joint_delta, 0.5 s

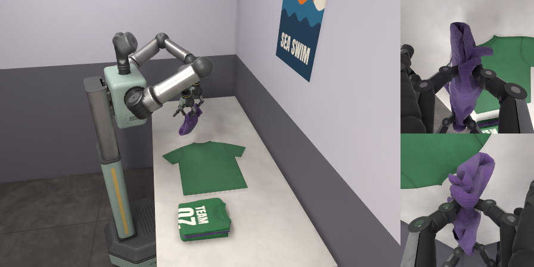R joints 122 17 -112 127 -56 9 60, 402 -3 1053, 10 15 -98, -76 65 2, 8, tips 0 -14 144, 23 88 141, 0 11 145, -23 78 145. L joints 116 25 -114 108 -69 21 -49, 493 93 1053, -3 -5 -100, 76 -65 1, 7, tips 0 15 144, 23 -78 145, 0 -10 145, -23 -78 145. Torso joints 787. Base. Camera -151 -1500 1939, 33 77 -54, 92 -40 -1

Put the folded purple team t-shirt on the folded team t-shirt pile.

R506560478514515524304492t500507497i500501499m500488495r500500500 L489516537560484477700493t500494497i500500500m500510496r500500500 B500500500
